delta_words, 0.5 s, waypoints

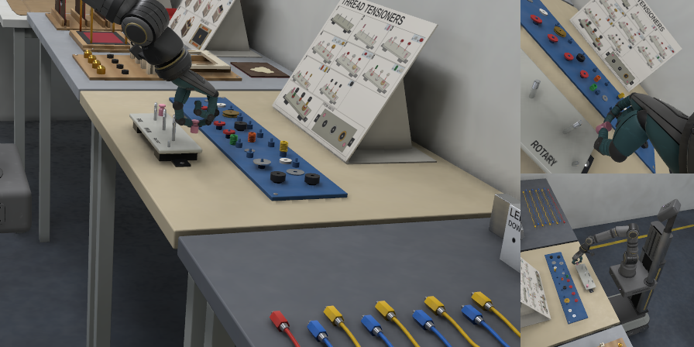R -80 411 1490, -1 100 0, 92 1 39, 4, tips 14 27 90, 16 48 92, 6 38 53. Base. Camera 470, 3 31 95, 100 -8 0

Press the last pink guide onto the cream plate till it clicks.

R left 32 down 2 near 14 ccw 2 tipright 1 close 4t501505497i501494497m500500501 B500500500
